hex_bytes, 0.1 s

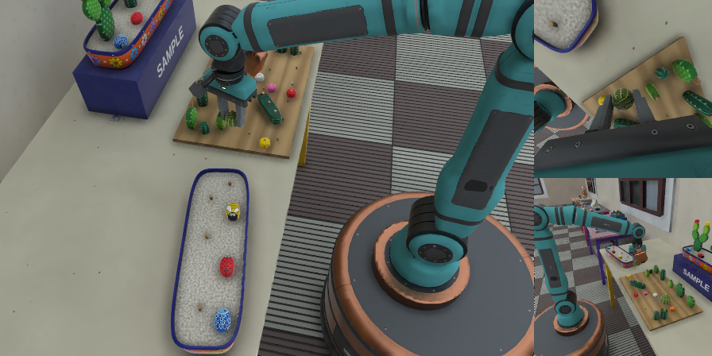R -81 718 756, 1 100 0, -84 0 54, 35. Camera 1583, 0 78 62, 100 0 0

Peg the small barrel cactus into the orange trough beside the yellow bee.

8FD7537E48097FA841C68
